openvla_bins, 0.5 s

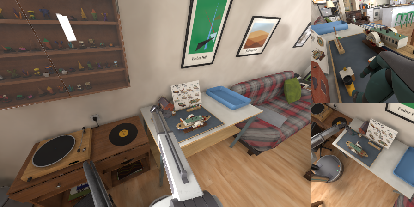R 152 108 1126, 25 21 94, 93 20 -30, 15, tips 15 23 122, 15 71 123, 6 36 87, -8 31 78, -18 32 70. Base. Camera 812, 0 -81 -58

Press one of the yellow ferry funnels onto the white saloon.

137 132 156 128 128 128 42 128 128 128 128 128 128 128 128 128 128 128 128 128 128 128 128 128 128
